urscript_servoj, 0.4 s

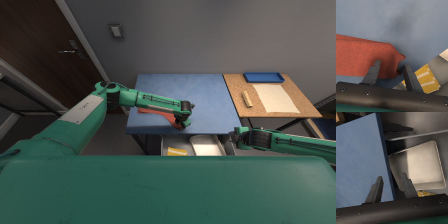R joints 54 85 -104 134 23 -51 -14, 359 -381 264, 39 1 -92, -92 -1 -39, 39. L joints 69 4 -108 87 67 -72 36, 464 -88 204, 2 1 -100, -81 -59 -2, 49. Torso joints 726. Base. Head 0 57. Camera 124 -3 908, 54 0 -84, 0 -100 0
servoj([0.9493, 1.4855, -1.8103, 2.3435, 0.4006, -0.8833, -0.2497]) # right
rq_move(166) # right
servoj([1.2014, 0.0701, -1.8807, 1.5242, 1.1776, -1.2508, 0.6367]) # left
rq_move(141) # left
set_torso([0.726])
set_base([0.000, 0.000, 0.0000])
set_head([0.0010, 0.9990])

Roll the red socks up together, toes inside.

servoj([0.9499, 1.4851, -1.8099, 2.3422, 0.4030, -0.8827, -0.2513]) # right
servoj([1.1919, 0.0700, -1.8838, 1.5059, 1.1738, -1.2432, 0.6239]) # left
rq_move(194) # left
set_base([0.000, 0.000, -0.0002])
